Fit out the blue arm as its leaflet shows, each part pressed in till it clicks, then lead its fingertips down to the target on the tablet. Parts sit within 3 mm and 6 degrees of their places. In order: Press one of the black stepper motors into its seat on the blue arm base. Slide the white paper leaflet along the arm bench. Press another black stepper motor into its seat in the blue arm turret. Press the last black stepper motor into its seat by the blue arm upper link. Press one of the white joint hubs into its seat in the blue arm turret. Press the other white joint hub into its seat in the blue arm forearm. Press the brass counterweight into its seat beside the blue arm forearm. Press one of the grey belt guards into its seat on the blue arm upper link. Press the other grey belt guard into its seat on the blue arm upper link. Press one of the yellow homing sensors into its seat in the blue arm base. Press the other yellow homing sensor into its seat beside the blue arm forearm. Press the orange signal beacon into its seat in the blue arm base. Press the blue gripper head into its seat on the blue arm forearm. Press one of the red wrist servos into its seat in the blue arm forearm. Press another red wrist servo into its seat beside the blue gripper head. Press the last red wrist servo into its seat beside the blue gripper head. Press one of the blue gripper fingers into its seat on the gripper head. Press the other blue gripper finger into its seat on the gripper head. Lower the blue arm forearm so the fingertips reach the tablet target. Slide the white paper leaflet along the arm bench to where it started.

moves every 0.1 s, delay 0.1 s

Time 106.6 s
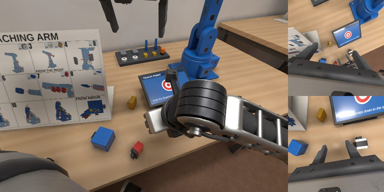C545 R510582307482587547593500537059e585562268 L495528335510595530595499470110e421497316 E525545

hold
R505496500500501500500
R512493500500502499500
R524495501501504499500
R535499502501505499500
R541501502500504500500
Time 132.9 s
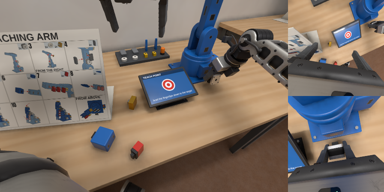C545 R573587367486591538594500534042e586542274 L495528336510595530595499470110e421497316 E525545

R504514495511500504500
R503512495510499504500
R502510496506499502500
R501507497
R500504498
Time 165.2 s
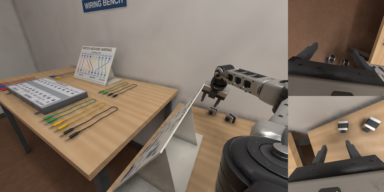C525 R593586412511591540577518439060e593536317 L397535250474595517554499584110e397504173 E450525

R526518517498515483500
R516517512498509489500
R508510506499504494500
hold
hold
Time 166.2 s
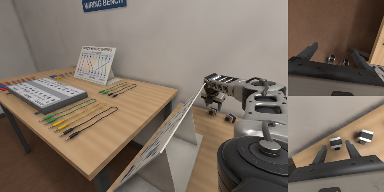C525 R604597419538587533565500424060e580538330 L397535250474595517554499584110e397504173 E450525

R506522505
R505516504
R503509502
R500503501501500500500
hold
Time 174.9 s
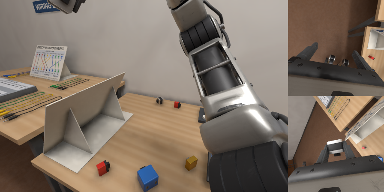C525 R454482334432572514565551557042e534501337 L397535251474595517554499584110e397504174 E450525

B500500444
B500500440
R501499500 B500500437
B500500433
B500500430
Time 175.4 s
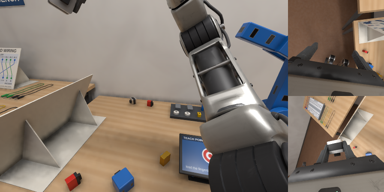C525 R454482334432572515565551556042e534501337 L397535251474595517554499584110e397504174 E450525

B500500426
B500500424
B500500421
L500500501 B500500419
B500500417
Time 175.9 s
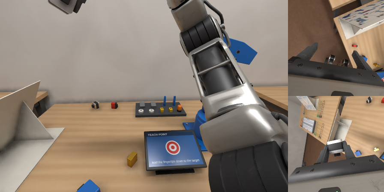C525 R454482334432572515565551556042e534501337 L397535251474595517554499584110e397504174 E450525

B500500416
B500500414
R501499500 B500500413
B500500412
B500500412
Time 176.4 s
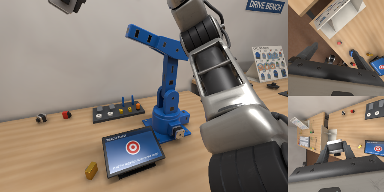C525 R455482334432572515565551556042e534501337 L397535251474595517554499584110e397504174 E450525

B500500412
B500500412
B500500413
B500500413
B500500414
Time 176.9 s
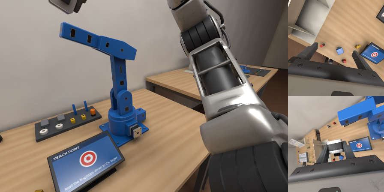C525 R455482335432572514565551556042e534501337 L397535251474595517554500584110e397504174 E450525

B500500416
B500500418
B500500419
B500500421
B500500424
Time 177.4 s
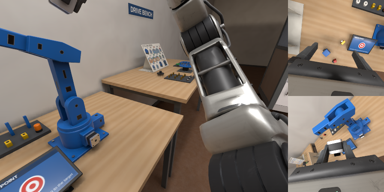C525 R455482334432572514565551556042e534501337 L397535251474595517554500584110e397504174 E450525

B500500427
B500500430
B500500434
L500500499 B500500437
R499499499 B500500441
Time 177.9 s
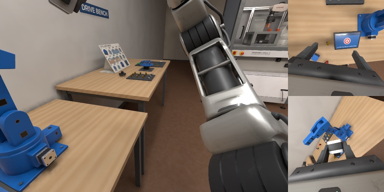C525 R455482335432572514565551556042e534501337 L397535251474595517554500584110e397504174 E450525

B500500445
B500500449
R500500500 B500500453
B500500458
B500500462
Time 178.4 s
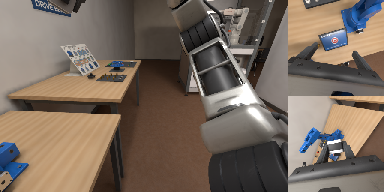C525 R454482334432572515565551556042e534501337 L397535251474595517554500584110e397504174 E450525

L500500499 B500500467
B500500472
B500500477
B500500482
R499499499 L500499499 B500500488
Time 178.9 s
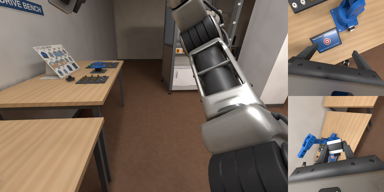C525 R454482334432572514565551556042e534501337 L397535251474595517554500584110e397504174 E450525

B500500493
B502500497
B510500499
B519500500
B521500500
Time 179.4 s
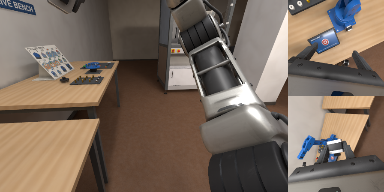C525 R454482334432572515565551556042e533500337 L397534250473595518554499584110e396504174 E450525

B513500500
R501499499500499500500
L501499499
hold
hold
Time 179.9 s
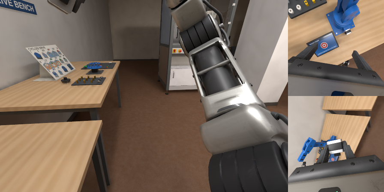C525 R454482334432572514565551557042e533500337 L397535250474595517554499584110e397504174 E450525

hold
hold
E505500
E523500
E550500
E582500
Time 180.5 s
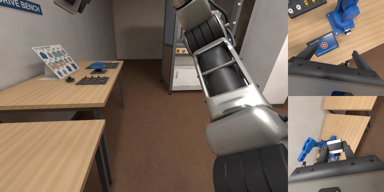C525 R459482336433572517568551554042e539500335 L398535255474595519558499582110e394504179 E453525

E612500
E636500
E653500
E660500
E658500
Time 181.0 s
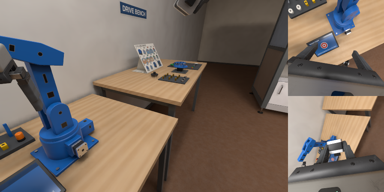C525 R533482339457572554586551502042e595500290 L436535311491595530595499530110e386504252 E490525

E647500
E627500
E599500
E566500
hold
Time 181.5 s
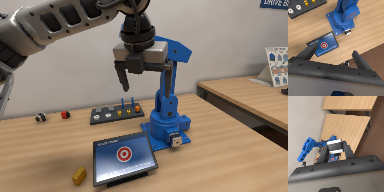C525 R597482291502572570567551446042e613500212 L505535332513595529592499461110e429504320 E530525

hold
hold
hold
hold
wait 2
R499508502497498499500
